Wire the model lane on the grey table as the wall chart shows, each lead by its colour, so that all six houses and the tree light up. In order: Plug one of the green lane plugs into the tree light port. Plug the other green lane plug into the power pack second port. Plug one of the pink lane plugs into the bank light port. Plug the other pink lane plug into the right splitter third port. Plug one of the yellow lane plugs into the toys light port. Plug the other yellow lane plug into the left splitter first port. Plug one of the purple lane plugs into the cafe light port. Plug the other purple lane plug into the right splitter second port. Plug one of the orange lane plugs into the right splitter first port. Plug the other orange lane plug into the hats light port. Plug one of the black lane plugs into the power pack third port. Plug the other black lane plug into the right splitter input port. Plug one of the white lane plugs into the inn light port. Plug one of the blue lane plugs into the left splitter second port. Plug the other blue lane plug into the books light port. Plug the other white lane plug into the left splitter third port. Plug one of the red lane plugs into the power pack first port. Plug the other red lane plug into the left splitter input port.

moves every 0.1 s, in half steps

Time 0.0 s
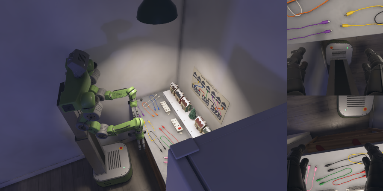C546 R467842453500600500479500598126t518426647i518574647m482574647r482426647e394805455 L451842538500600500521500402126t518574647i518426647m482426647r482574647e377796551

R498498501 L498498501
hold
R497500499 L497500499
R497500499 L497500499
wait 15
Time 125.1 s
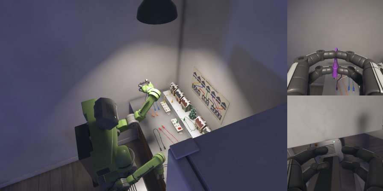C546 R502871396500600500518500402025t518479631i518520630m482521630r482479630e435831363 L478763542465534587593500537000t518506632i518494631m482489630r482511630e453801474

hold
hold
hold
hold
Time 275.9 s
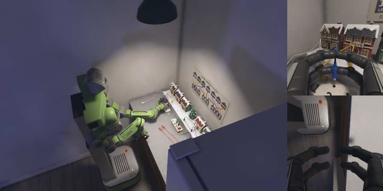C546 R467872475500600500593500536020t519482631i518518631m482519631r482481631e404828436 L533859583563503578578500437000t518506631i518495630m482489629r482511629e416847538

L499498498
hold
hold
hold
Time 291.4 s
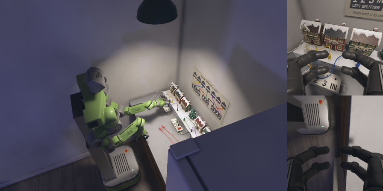C546 R467872475500600500593500535020t519482631i518518631m482519631r482481631e403827436 L532842567570543557564498423025t519521631i518479631m482479631r482521630e415842537

L414500587465468544500
L417514592461482544500
L418520594459496545500
L418524590458508548500
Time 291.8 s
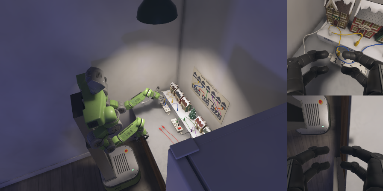C546 R467872475500600500593500536020t519482631i518518631m482519631r482481631e403827436 L516846584549573548570499429025t519521631i518479631m482479631r482521630e418836544

L414530583458516548500
L407534571461522548500
L399538557465526546500
L394542537470528543500
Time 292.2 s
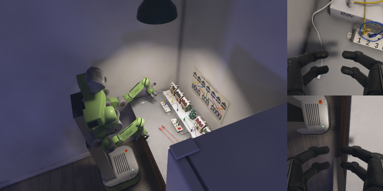C546 R467872476500600500593500536020t519482631i518518631m482519631r482481631e403827436 L494855599523596514555499417025t519521631i518479631m482479631r482521630e419829556

L394550520476528542500
L405562507484526535500
L422570502488522528500
L452562498494514517500
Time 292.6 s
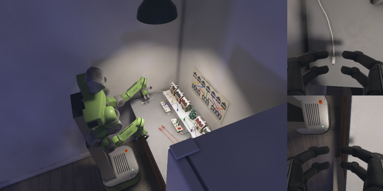C546 R467872476500600500593500536020t519482631i518518631m482519631r482481631e403827436 L475868600502600501539500408025t519521631i518479631m482479631r482521630e413826557

L478546499498508508500
L493524500499504503500
hold
L497498499
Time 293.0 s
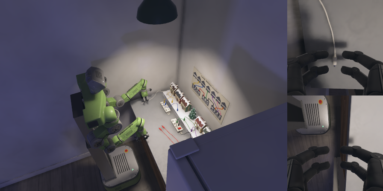C546 R467872476500600500593500536020t519482631i518518631m482519631r482481631e403827436 L474873599500600500537500407025t519521631i518479631m482479631r482521630e412828557

hold
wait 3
L499498498
hold
hold
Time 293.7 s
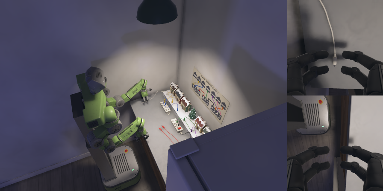C546 R467872476500600500593500536020t519482631i518518631m482519631r482481631e403827436 L474873599500600500537500407025t519521631i518479631m482479631r482521630e412828557

hold
L499516498i500501500m500501500
L501534497t500495498i500507497m500508497r500493497e495508496
L500540496t500498500i500502500m500502500r500498500e495510496
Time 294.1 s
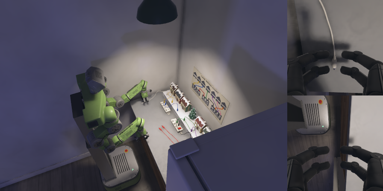C546 R467871476500600500593500536020t519482631i518518631m482519631r482481631e403827436 L474877599500600500537500407019t519518630i518483629m482483629r482518629e411829557

L498538497t500497498i500505498m500505498r500495498e495512496
L497532499t500492496i500513494m500512494r500488494
L497522499t500501500i500501500m500501500r500499500
L497512499t500496499i500506498m500506498r500494498
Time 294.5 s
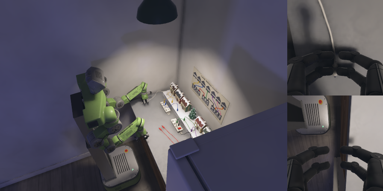C546 R467871476500600500593500536020t519482631i518518631m482519631r482481631e403827436 L474883599500600500537500407010t519515628i518489627m482489626r482512627e411831556

L496510498t500503503i500493504m500492505r500507505
L499508498t500502502m500493505r500506504
Lm500492504r500507504
Lm500497501r500503501
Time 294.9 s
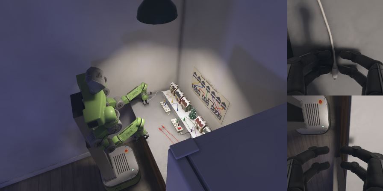C546 R467872476500600500593500536020t519482631i518518631m482519631r482481631e403827436 L474884599500600500537500407017t519517630i518484630m482483631r482517631e411832556

Lm500498501
hold
Lt500495500i500503500m500503500r500497500
Li500505500m500505500r500495500
Lt500495500
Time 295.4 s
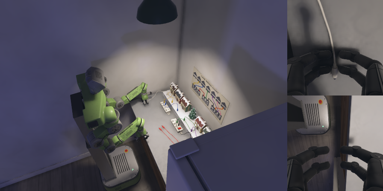C546 R467872476500600500593500536020t519482631i518518631m482519631r482481631e403827436 L474884599500600500537500407011t519513630i518486630m482484631r482515631e411832556

Lt500497500i500505500m500505500r500495500
Lt500497500i500505500m500505500r500495500
Lt500497500i500505500m500499500r500501500
Lt500497500i500505500m500499500r500501500
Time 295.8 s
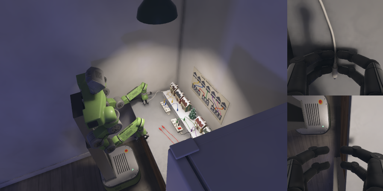C546 R467872476500600500593500536020t519482631i518518631m482519631r482481631e403827436 L474884599500600500537500407002t519509631i518491631m482487631r482513631e411832556

Lt500496500i500505500
Lt500496500i500505500
Lt500496500i500506500
Lt500496496i500508495m500507496r500493496
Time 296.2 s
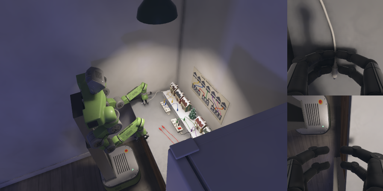C546 R467872476500600500593500536020t519482631i518518631m482519631r482481631e403827436 L474884599500600500537500407000t519507632i518493632m482486631r482514631e410832556

Lt500488490i500519486m500519488r500481488
Lt500482485i500527476m500527480r500473480
Lt500482486i500526477m500527480r500472479
hold
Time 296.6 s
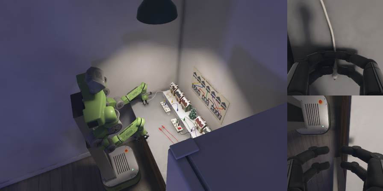C546 R467872476500600500593500536020t519482631i518518631m482519631r482481631e403827436 L474885599500600500537500407000t519505629i518496629m482489628r482511629e410832556

Lr500473480
hold
Li500526478
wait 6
L499482498
